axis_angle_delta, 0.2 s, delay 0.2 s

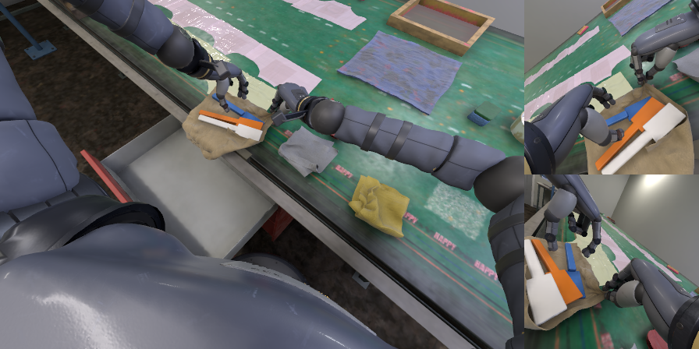R 558 163 877, 18 41 -89, 74 54 40, 0, tips 13 39 125, 25 48 125, 3 46 125, -10 43 56, -22 42 51. L 517 276 907, -3 -10 -99, -97 24 0, 52, tips 15 -14 124, 24 -80 125, 6 -81 126, -10 -41 66, -21 -39 59. Base. Head 22 62. Camera 110 24 1347, 43 18 -88, 38 -93 0

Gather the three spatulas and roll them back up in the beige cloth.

right position: 0.0 0.0 0.0; thumb: 0.3 2.0 -0.8; index: -0.4 -0.9 -0.4; middle: 0.2 -0.8 -0.4; ring: 0.0 0.0 0.0; little: 0.0 0.0 0.0
left position: -2.6 0.8 -0.2; rotation: 0.12 -0.06 0.99 8.7; gripper: 5.8; thumb: 0.0 0.4 0.0; index: 0.0 -0.3 0.0; middle: 0.0 -0.3 0.0; ring: 0.0 0.0 0.0; little: -0.1 0.0 -0.1
